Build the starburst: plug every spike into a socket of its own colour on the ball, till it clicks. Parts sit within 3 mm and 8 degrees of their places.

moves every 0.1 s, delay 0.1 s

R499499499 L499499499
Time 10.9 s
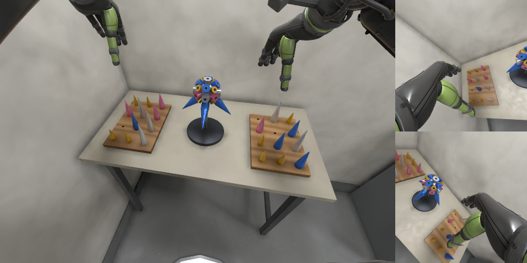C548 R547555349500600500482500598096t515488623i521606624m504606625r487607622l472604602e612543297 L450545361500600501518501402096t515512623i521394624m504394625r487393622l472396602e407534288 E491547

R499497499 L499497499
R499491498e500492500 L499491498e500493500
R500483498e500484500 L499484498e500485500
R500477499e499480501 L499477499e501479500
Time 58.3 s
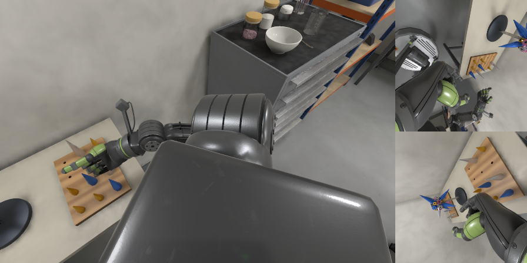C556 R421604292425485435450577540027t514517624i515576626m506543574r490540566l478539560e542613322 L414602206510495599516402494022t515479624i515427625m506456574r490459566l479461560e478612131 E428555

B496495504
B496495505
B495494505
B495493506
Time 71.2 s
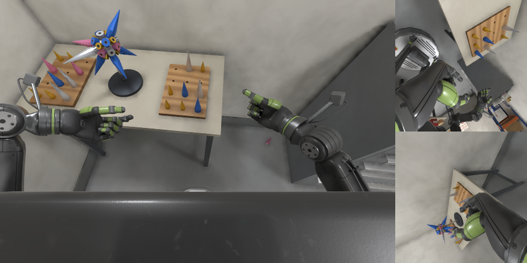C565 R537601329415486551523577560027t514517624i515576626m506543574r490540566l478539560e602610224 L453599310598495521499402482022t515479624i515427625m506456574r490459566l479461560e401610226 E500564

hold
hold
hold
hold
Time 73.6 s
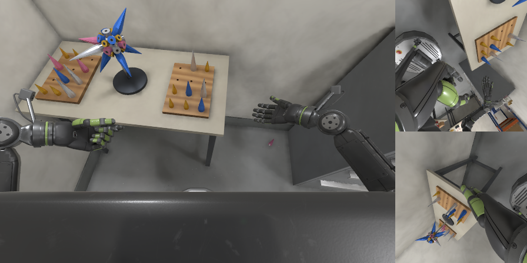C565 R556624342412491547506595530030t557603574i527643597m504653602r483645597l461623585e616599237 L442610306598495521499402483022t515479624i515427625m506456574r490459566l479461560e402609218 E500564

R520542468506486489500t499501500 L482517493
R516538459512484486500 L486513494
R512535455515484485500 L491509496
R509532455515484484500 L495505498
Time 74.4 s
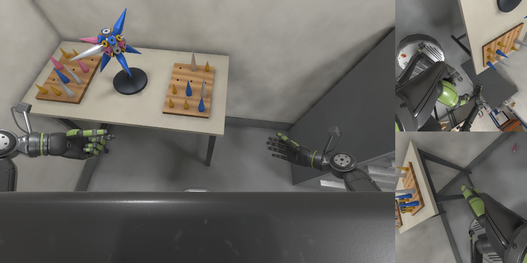C565 R569660303403525502520569569029t555604574i527644597m504653602r483645597l461623585e611599216 L434618303598495521499402482022t515479624i515427625m506456574r490459566l479461560e403608214 E500564

R507530456515484484500
R507531457514484484500
R509533461513484482500
R510535469512485480500
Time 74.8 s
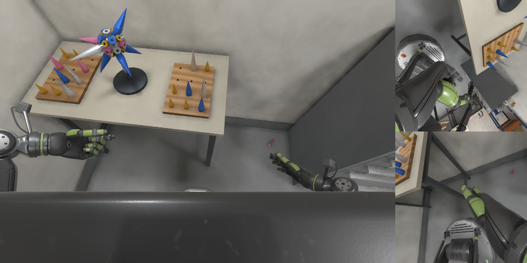C565 R574675284414550488515547587029t555604574i527644597m504653602r483645597l461623585e606600206 L434618304598495521499402482022t515479624i515427625m506456574r490459566l479461560e403608215 E500564

R513538484509487478500
R516540501505491476500
R518537524500498477500
R519534541496503478500
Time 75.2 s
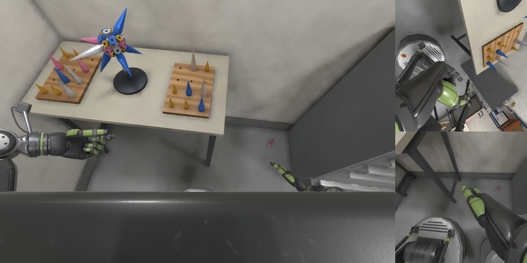C565 R582693284437576484518534592029t555604574i527644597m504653602r482645597l461623585e604604210 L434618304598495521499402482022t515479624i515427625m506456574r490459566l479461560e403608215 E500564

R519531549495504479500
R518530549495505479500
R517529545496505480500 L499500500
R514526539496503482500
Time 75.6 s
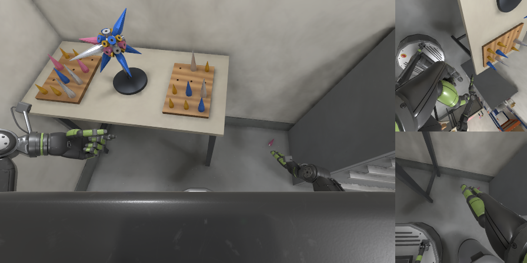C565 R591707305461590482535532588029t555604574i527644597m504653602r483645597l461623585e597614229 L434618303598495521499402482022t515479624i515427625m506456574r490459566l479461560e403608214 E500564

R510519529497502486500
R506512519498501491500
R503506508499501495500
R501501502
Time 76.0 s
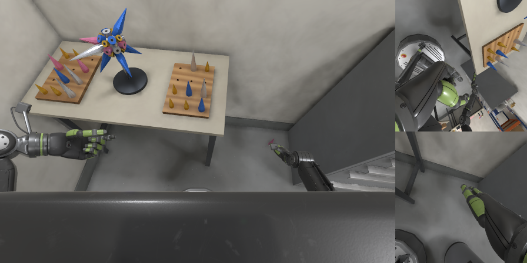C565 R594714314474595480542530586029t555604574i527644597m504653602r483645597l461623585e591618240 L434618303598495521499402483022t515479624i515427625m506456574r490459566l479461560e403608214 E500564

hold
hold
hold
R500501500 L500501500
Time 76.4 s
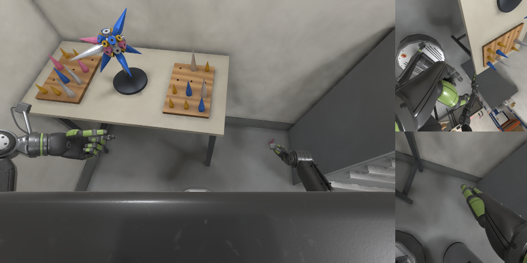C565 R594714314475595480542529586029t555604574i527644597m504653602r483645597l461623585e591618240 L434618303598495521499402482022t515479624i515427625m506456574r490459566l479461560e403608214 E500564

R500504500e498506499 L500504500e501507501
R500508500e499511499 L501508500e501511501
R500511499e500513499 L501511500e500513501
R500513500e500514500 L500513500e500514500
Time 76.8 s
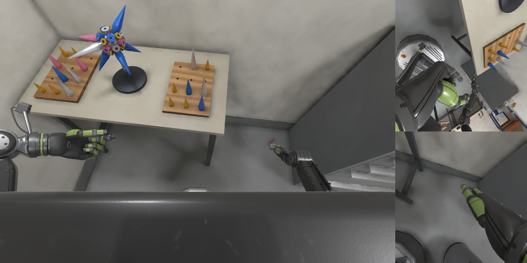C565 R594714314475595480542529586029t555604574i527644597m504653602r483645597l461623585e590618240 L434618303598495521499402482022t515479624i515427625m506456574r490459566l479461560e404608214 E500564

R500517500e500517500 L500516500e500517500
R500520500e500520501 L500519500e500520500
R500522500e499521502 L500523500e501521500
R500524500e498521503 L500524500e501521500
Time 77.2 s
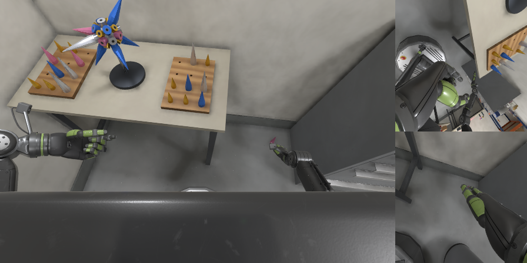C565 R594714314475595480542529586029t555604574i527644597m504653602r483645597l461623585e590619241 L434619303598495521499402482022t515479624i515427625m506456574r490459566l479461560e404608214 E500564

R500522500e499521502 L500522501e500520500
R500520501e500520501 L500521501e500520500
R501519501e500520501 L500519500e500520500
R501519501e500520500 L500519500e500520500
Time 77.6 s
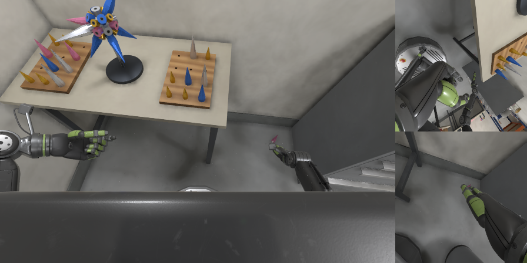C565 R594715314475595480542529586029t555604574i527644597m504653602r483645597l461623585e589619241 L434620304598495521499402482022t515479624i515427625m506456574r490459566l479461560e404609214 E500564

R500519500e500520500 L500519500e500520500
R500519500e501520499 L500518500e499519500
R500519500e501520499 L500519501e499520500
R500520500e500520500 L500521501e500521500
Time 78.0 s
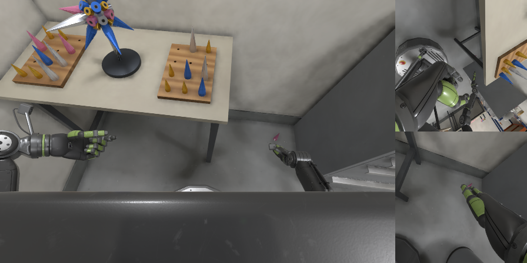C565 R594715314475595480542529586029t555604574i527644597m504653602r483645597l461623585e590619241 L434620304598495521499402482022t515479624i515427625m506456574r490459566l479461560e404608214 E500564

R500520500e500520500 L501520500e500520500
R500519501e500520500 L501518500e500520500
R501520501e500520500 L500519501e500520500
R501520500e500520500 L500520501e500520500
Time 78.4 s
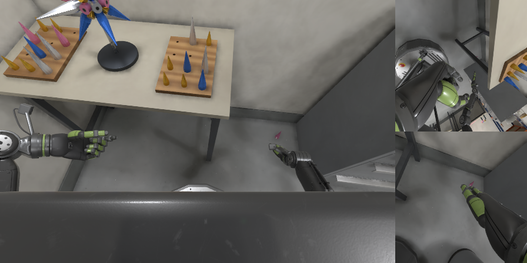C565 R594715314475595480542529586029t555604574i527644597m504653602r483645597l461623585e590618241 L434620303598495521499402482022t515479624i515427625m506456574r490459566l479461560e404607214 E500564

R500519500e500520499 L500519501e500520500
R500519500e500520499 L500519500e500520500
R500520500e500520500 L500520500e500520500
R500520500e500520500 L500520500e500520500
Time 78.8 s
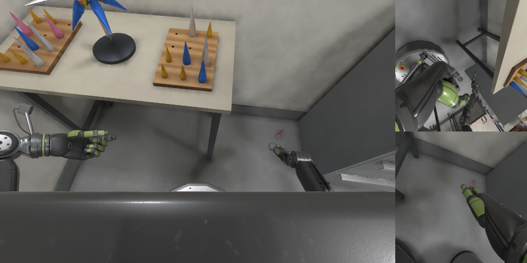C565 R595715314475595480542529586029t555604574i527644597m504653602r483645597l461623585e590619241 L434620303598495521499402482022t515479624i515427625m506456574r490459566l479461560e404609214 E500564

R500520501e500520500 L500519501e500520500
R500519501e500520500 L500519501e500520500
R500519501e500520499 L500519501e500520500
R500520500e500520500 L500520501e500520500
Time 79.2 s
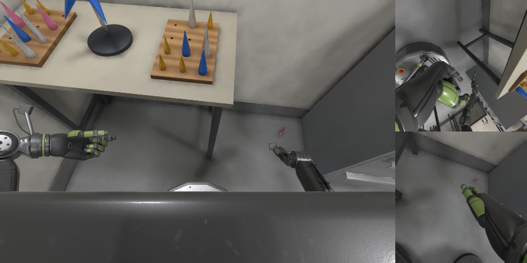C565 R595715314475595480542529586029t555604574i527644597m504653602r483645597l461623585e590619241 L434620304598495521499402482022t515479624i515427625m506456574r490459566l479461560e404609215 E500564

R500520500e500520500 L500520501e500520500
R500519500e500520499 L501519501e500519500
R500520501e500520500 L501520500e500520500
R500521500e500521501 L500521500e500520500
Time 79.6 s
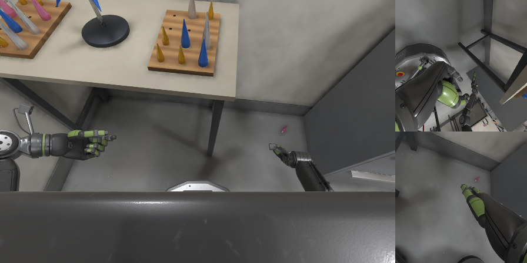C565 R594715314475595480542529586029t555604574i527644597m504653602r483645597l461623585e590619241 L434620304598495521499402482022t515479624i515427625m506456574r490459566l479461560e404609215 E500564

R500519500e500520500 L500519501e500520500
R500520500e500520500 L500519501e500519500
R500520501e500520501 L500520501e500520500
R500520501e500520500 L500520501e500520500
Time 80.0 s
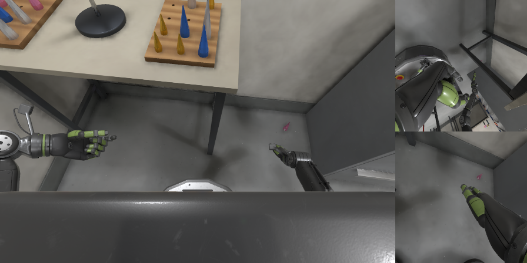C565 R594715314475595480542529586029t555604574i527644597m504653602r483645597l461623585e589619242 L434620304598495521499402482022t515479624i515427625m506456574r490459566l479461560e404609215 E500564

R500519500e500520499 L500519501e500520500
R500520500e500520499 L500519500e500520500
R500520500e500520500 L500520500e500520500
R500519500e500520500 L500520501e500520500
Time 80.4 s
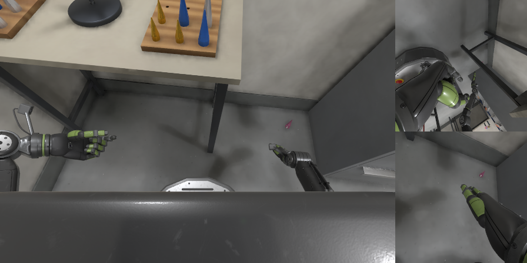C565 R594715314475595480542529586029t555604574i527644597m504653602r483645597l461623585e590619242 L434620304598495521499402482022t515479624i515427625m506456574r490459566l479461560e404609215 E500564

R500519500e500520500 L500519501e500519500
R500519500e500520500 L500518501e499519500
R500519501e500520500 L500519500e500520500
R501518500e501520499 L500519500e500520500
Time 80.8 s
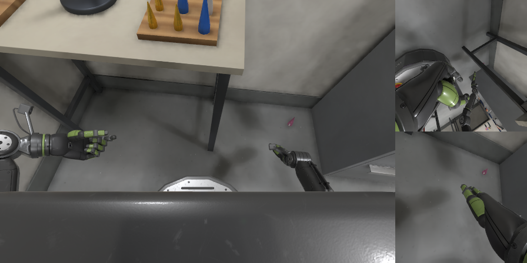C565 R594715314475595480542529586029t555604574i527644597m504653602r483645597l461623585e589619241 L434619304598495521499402482022t515479624i515427625m506456574r490459566l479461560e404609215 E500564

R500516500e502519497 L500516501e499519500
R500513500e502518496 L500512501e498517500
R500510500e501513498 L501509501e499513500
R500506500e500507500 L501506500e500507500
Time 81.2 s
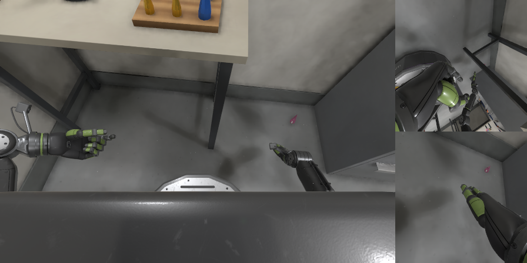C565 R594713314475595480542529586029t555604574i527644597m504653602r483645597l461623585e590618240 L434618304598495521499402482022t515479624i515427625m506456574r490459566l479461560e403608215 E500564

R500503500e500502501 L500503500
Re500501501
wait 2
R500501500
R500504500e499504500 L500504501e500504500
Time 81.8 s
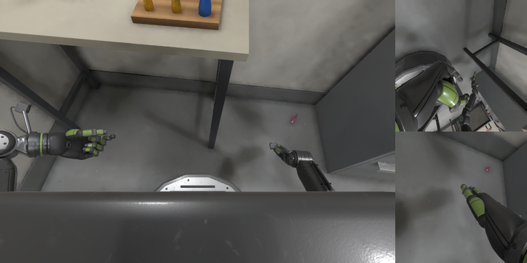C565 R594713314475595480542529586029t555604574i527644597m504653602r483645597l461623585e590618240 L434618304598495521499402482022t515479624i515427625m506456574r490459566l479461560e403608215 E500564

R500511500e500511500 L500511501e500511500
R500519500e500518501 L500518501e500518500
R500522500e499521501 L500522500e501521499
R500521500e499521501 L500522500e501521499
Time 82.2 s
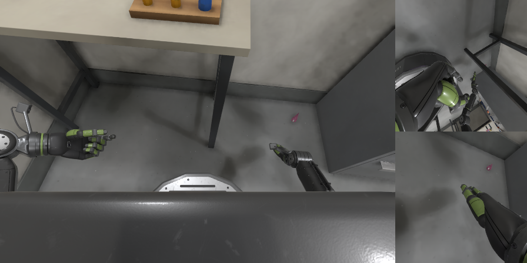C565 R595714314475595480542529586029t555604574i527644597m504653602r483645597l461623585e590619241 L434618304598495521499402482022t515479624i515427625m506456574r490459566l479461560e403608215 E500564

R500517501e501519498 L500517501e499519500
R500509501e501512498 L500509501e499512500
hold
hold
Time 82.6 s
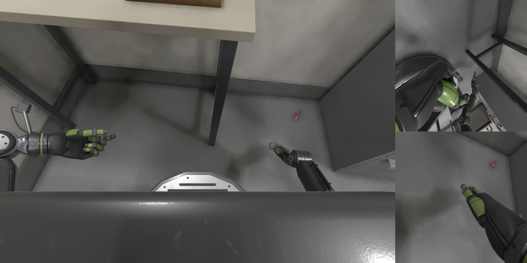C565 R594713314475595480542529586029t555604574i527644597m504653602r483645597l461623585e590618240 L434618304598495521499402482022t515479624i515427625m506456574r490459566l479461560e403608215 E500564

hold
hold
hold
B503497500
B510490501
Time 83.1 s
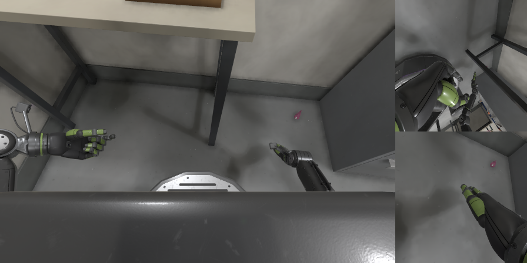C565 R594713314475595480542529586029t555604574i527644597m504653602r483645597l461623585e590619240 L434618304598495521499402482022t515479624i515427625m506456574r490459566l479461560e403608215 E500564

B519481502
B528473503
R500502500 B535466504
B540461505
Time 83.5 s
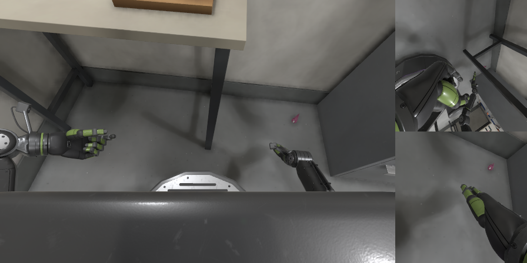C564 R595713314475595480542529586029t555604574i527644597m504653602r483645597l461623585e592619243 L434618304598495521499402482022t515479624i515427625m506456574r490459566l479461560e406608217 E500564

B543458505
B545457505
B545457505
B542459505
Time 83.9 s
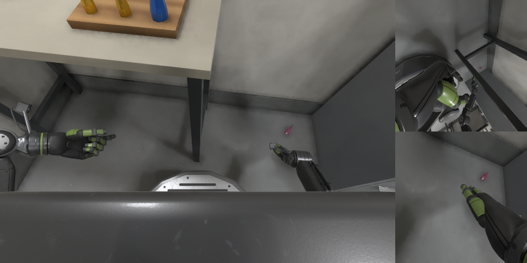C565 R594714314475595480542529586029t555604574i527644597m504653602r483645597l461623585e592619243 L434618304598495521499402482022t515479624i515427625m506456574r490459566l479461560e406608217 E500564

B538463505
B532469504
B524476503
B516485502
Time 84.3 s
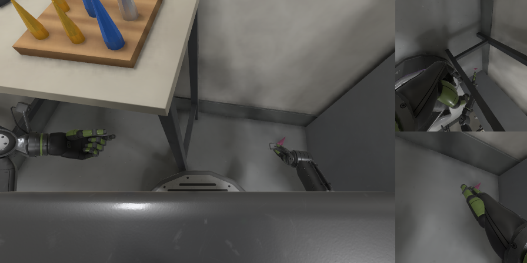C565 R594714314475595480542529586029t555604574i527644597m504653602r483645597l461623585e590619240 L434618303598496521499402483022t515479624i515427625m506456574r490459566l479461560e403608214 E500564

B507493501
L499500500
hold
hold
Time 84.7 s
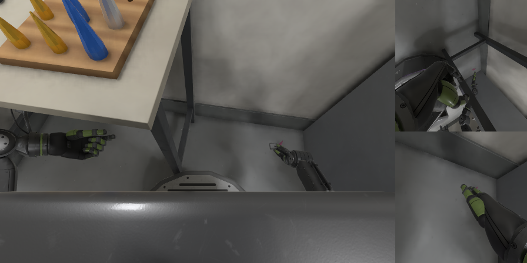C565 R594713314475595480542529586029t555604574i527644597m504653602r483645597l461623585e590619240 L434618304598495521499402482022t515479624i515427625m506456574r490459566l479461560e403608215 E500564

hold
R504505506
R508509513501499499500
R511514519501499498500
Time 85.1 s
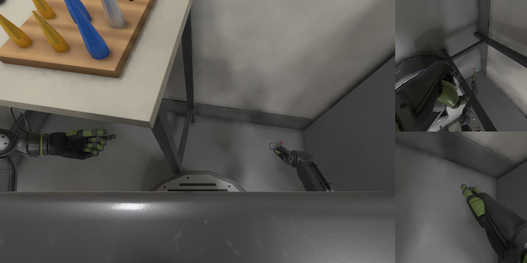C565 R596715316475595480542529586029t555604574i527644597m504653602r483645597l461623585e590619245 L434618304598495521499402482022t515479624i515427625m506456574r490459566l479461560e403608215 E500564

R512518520501499498500
R509516514
R504512505501500499500
R500510500
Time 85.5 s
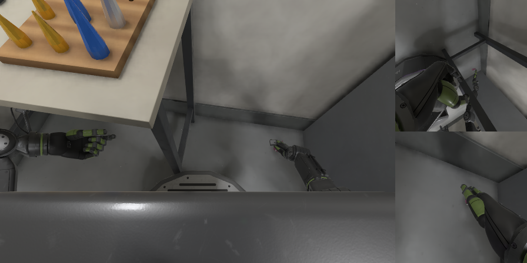C565 R600722322477595481542527587029t555604574i527644597m504653602r483645597l461623585e586617258 L434618304598495521499402482022t515479624i515427625m506456574r490459566l479461560e403608215 E500564

R500508500
hold
R500501500
hold
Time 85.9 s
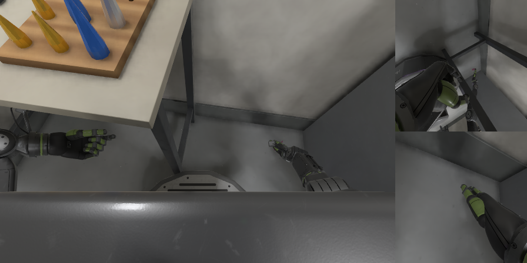C565 R600724322478596482542526587029t555604574i527644597m504653602r483645597l461623585e585617261 L434618304598495521499402482022t515479624i515427625m506456574r490459566l479461560e403608215 E500564

hold
hold
hold
R499501500
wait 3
R499502499
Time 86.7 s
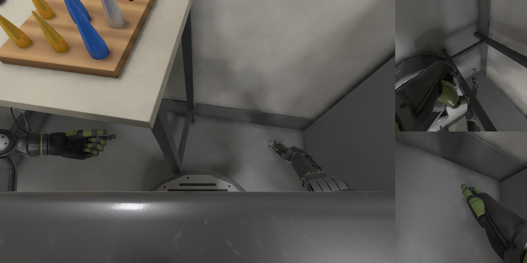C565 R600725322477596482542526587029t555604574i527644597m504653602r483645597l461623585e585617262 L434618304598495521499402482022t515479624i515427625m506456574r490459566l479461560e404608215 E500564

R499504498
R498504498
R498503498
R496501495499499500500
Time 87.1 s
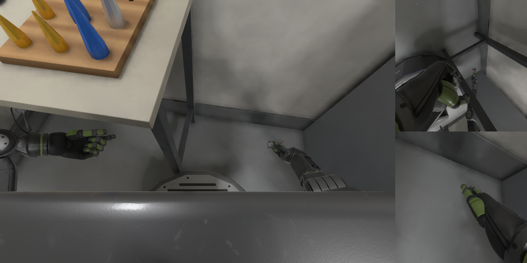C565 R599726322477596482542526587029t555604574i527644597m504653602r483645597l461623585e584617263 L434618304598495521499402482022t515479624i515427625m506456574r490459566l479461560e404608215 E500564

R495499492499499501500
R493498489498500502500r500499501
R491497486497500502500
R489496483497499503500
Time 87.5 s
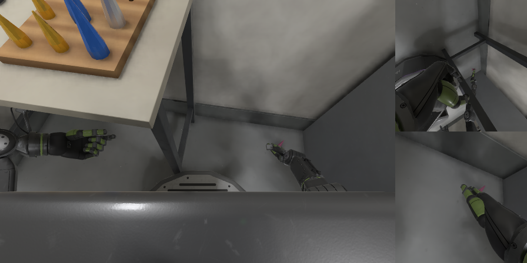C565 R596726318476595480541528587029t555604574i527644597m504654602r482645596l461623585e585618258 L434618304598495521499402482022t515479624i515427625m506456574r490459566l479461560e404608215 E500564

R487497479496498504500
R486497478495498505500r500500501
R486495478496498504500
R487495477496498504500
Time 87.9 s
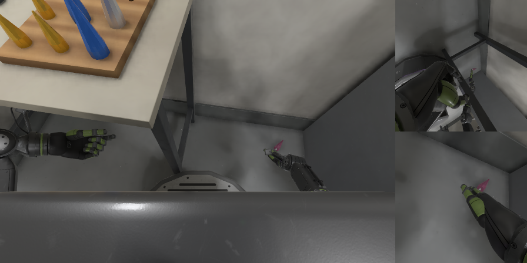C565 R590724307472592473536536586029t555604574i527644597m504654602r482645598l461623585e587620244 L434618304598495521499402482022t515479624i515427625m506456574r490459566l479461560e403608215 E500564

R487495478495499504500
R486495478495499504500
R486495477496498505500
R487495477496498505500
